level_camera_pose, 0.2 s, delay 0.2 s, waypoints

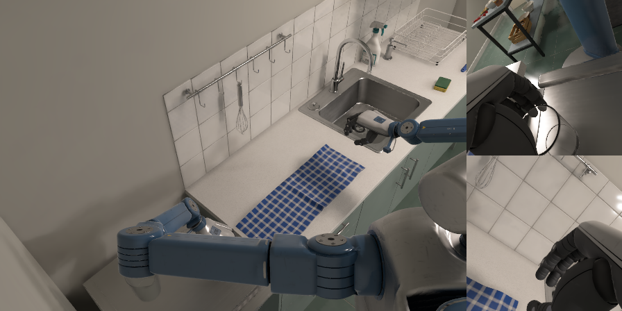R 449 1229 1279, -31 88 35, -58 -47 66, 35, tips 22 38 176, 30 94 178, 6 95 178, -18 96 173, -39 98 155. L -133 1411 805, 0 100 0, -96 0 29, 99, tips 21 -6 177, 30 -126 178, 6 -127 178, -18 -127 173, -39 -129 154. Camera 1425, -4 72 70, 100 6 0
R612807570469588535442453566035t500500500i500500500m500500500r500500500l500500500 L467853451500600500404500529099t500500500i500500500m500500500r500500500l500500500

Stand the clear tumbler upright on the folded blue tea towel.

R612807570469589535441454566035t500499500i500501500 L467853451500600500404500528093t500496500i500506500m500505500r500504500l500505501
